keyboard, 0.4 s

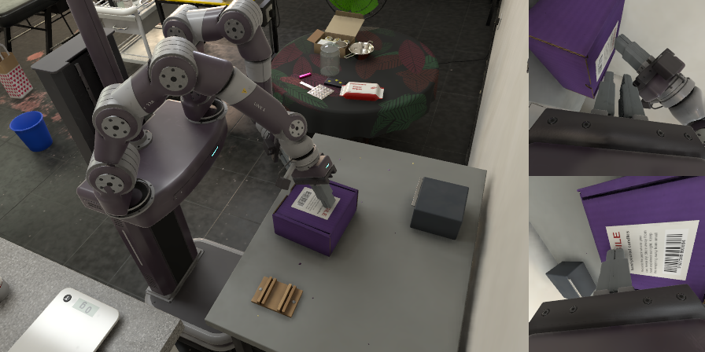R 80 769 672, 37 90 -22, -77 43 47, 0. L 8 748 768, 38 18 -91, 19 -98 -12, 12. Base. Camera 868, -7 70 71, 100 10 0

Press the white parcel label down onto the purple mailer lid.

R> a24 f7 w16 z5 L> d21 r32 w62 z33
